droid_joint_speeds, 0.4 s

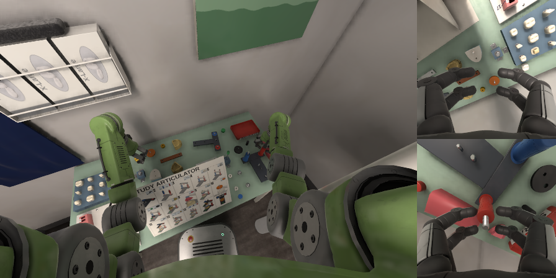R joints 24 17 39 25 30 -97 -45, 543 -405 866, 0 0 -100, 64 76 0, 30, tips 18 -23 131, 18 23 131, -18 23 130, -18 -23 130. L joints 14 -11 58 68 115 153 -4, 476 297 1017, 0 0 -100, 26 97 0, 35, tips 18 25 131, 18 -26 130, -18 -26 130, -18 26 131. Torso joints 840. Base. Head -7 56. Camera 105 -9 1675, 56 -7 -83, -12 -99 0

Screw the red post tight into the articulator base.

[-0.07, -0.01, -0.12, 0.19, 0.05, -0.11, -1.88, 0.77, 0.000, 0.000, 0.000, 0.000, 0.000, 0.000, 0.000, 0.000, 0.000, 0.000, 0.000, 0.000, 0.00, 0.00, 0.00, 0.00, 0.00, 0.00, 0.00, 0.72, 0.000, 0.000, 0.000, 0.000, 0.000, 0.000, 0.000, 0.000, 0.000, 0.000, 0.000, 0.000, 0.000, 0.000, 0.000, 0.000, 0.00, 0.00]
